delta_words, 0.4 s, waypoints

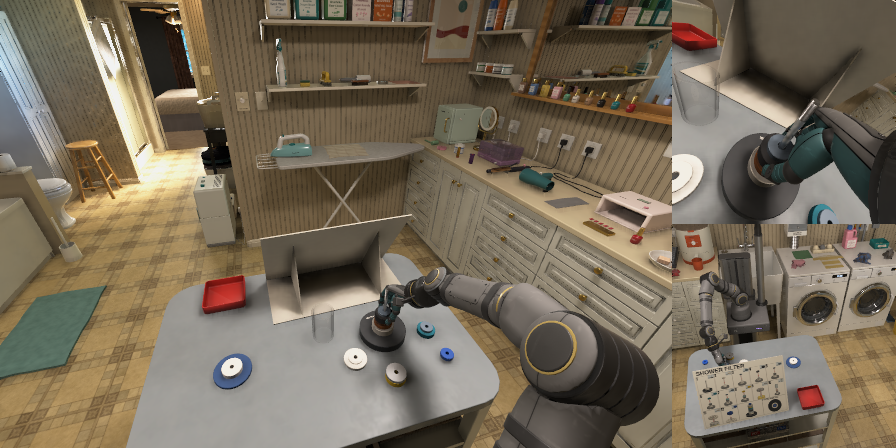R 127 601 553, -33 94 -7, -21 0 98, 27, tips 13 12 104, 13 66 105, 5 37 56. Base. Camera 1537, 0 51 86, 100 0 0

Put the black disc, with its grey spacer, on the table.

R up 20 cw 1 close 14t500505499i500496500m500500500 B500500500
